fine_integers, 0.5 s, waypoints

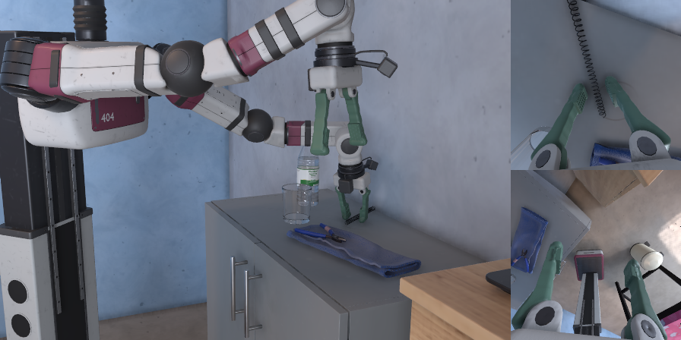R 595 -85 305, 9 -3 -100, -30 -95 0, 100. L 496 480 17, 5 24 -97, 98 -21 0, 32. Camera 825 -977 457, -38 90 -21, 92 39 0
59520,-8517,30462,30859,-4702,1442,10000,49561,48035,1713,-23168,-18642,-2838,3169

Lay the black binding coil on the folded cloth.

59486,-8593,30498,30860,-4698,1435,10000,49565,48031,1513,-23158,-18637,-2855,1422
